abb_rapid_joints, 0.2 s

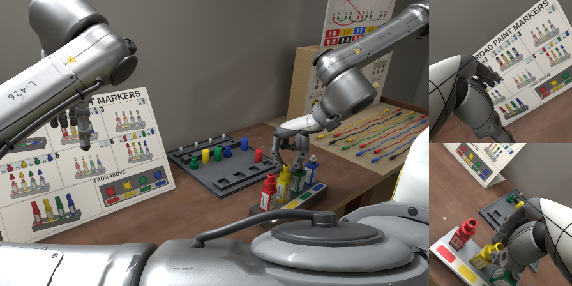R joints 108 79 -110 136 -122 49 -103, 468 -202 134, 0 0 -100, 96 29 0, 11, tips 16 37 134, 25 63 135, 7 64 136, -11 44 70. L joints 64 61 -39 123 61 -98 65, 635 227 274, 0 0 -100, -100 0 0, 104, tips 9 10 133, 25 -112 135, 7 -113 135, -11 -113 131. Torso joints 691. Base. Camera 41 371 530, 70 -56 -44, -61 -79 3
T_ROB_R: MoveAbsJ [108.3,78.8,-110.1,136.2,-121.6,48.6,-102.7], vmax, fine, tool0;
T_ROB_R: g_MoveTo 10.6;
T_ROB_R: Set_thumb [16.3,36.6,134.2];
T_ROB_R: Set_index [25.2,63.3,134.8];
T_ROB_R: Set_middle [6.6,63.6,135.8];
T_ROB_R: Set_ring [-10.6,43.8,69.9];
T_ROB_L: MoveAbsJ [64.2,60.6,-38.6,123.3,61.2,-97.7,65.4], vmax, fine, tool0;
T_ROB_L: g_MoveTo 103.7;
T_ROB_L: Set_thumb [8.8,9.9,133.1];
T_ROB_L: Set_index [24.9,-112.5,134.8];
T_ROB_L: Set_middle [6.5,-112.6,135.3];
T_ROB_L: Set_ring [-11.4,-113.3,131.3];
Set_torso [690.5];
Set_base [0.0,0.0,0.0];

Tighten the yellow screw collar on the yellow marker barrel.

T_ROB_R: MoveAbsJ [107.3,70.7,-105.6,138.1,-122.4,68.3,-76.2], vmax, fine, tool0;
T_ROB_R: g_MoveTo 0.0;
T_ROB_R: Set_thumb [16.3,44.6,131.2];
T_ROB_R: Set_index [25.2,60.3,133.8];
T_ROB_R: Set_middle [6.1,57.9,133.6];
T_ROB_R: Set_ring [-10.6,43.8,66.9];
T_ROB_L: MoveAbsJ [64.1,60.7,-38.6,123.1,61.1,-97.5,65.3], vmax, fine, tool0;
Set_base [0.0,0.1,0.0];
